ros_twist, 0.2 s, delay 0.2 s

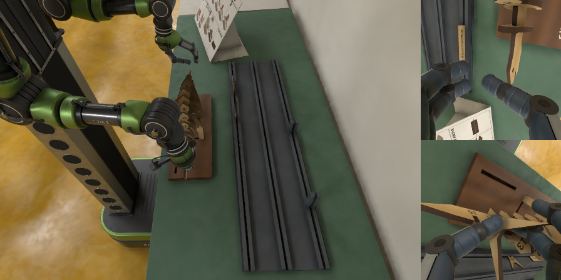R 318 -220 136, -13 42 -90, -54 73 42, 19, tips 0 4 139, 12 52 147, -12 29 147. L 319 201 167, 50 1 -87, -87 -1 -50, 13, tips 0 -1 140, 12 -32 147, -12 -29 147. Base. Camera 451 -653 810, -6 59 -80, 100 0 -7

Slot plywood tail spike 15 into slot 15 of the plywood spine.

right_twist: {linear: {x: 0.026, y: 0.028, z: 0.118}, angular: {x: 0.02, y: 0.04, z: -0.20}}
right_gripper: {position: 0.020}
right_thumb: {thumb_x: 0.000, thumb_y: 0.000, thumb_z: 0.000}
right_index: {index_x: 0.000, index_y: 0.000, index_z: 0.000}
right_middle: {middle_x: 0.000, middle_y: 0.000, middle_z: 0.000}
left_twist: {linear: {x: 0.000, y: 0.000, z: 0.000}, angular: {x: 0.00, y: 0.00, z: 0.00}}
left_gripper: {position: 0.013}
left_thumb: {thumb_x: 0.000, thumb_y: 0.000, thumb_z: 0.000}
left_index: {index_x: 0.000, index_y: 0.000, index_z: 0.000}
left_middle: {middle_x: 0.000, middle_y: 0.000, middle_z: 0.000}
cmd_vel: {linear: {x: 0.000, y: 0.000}, angular: {z: 0.00}}
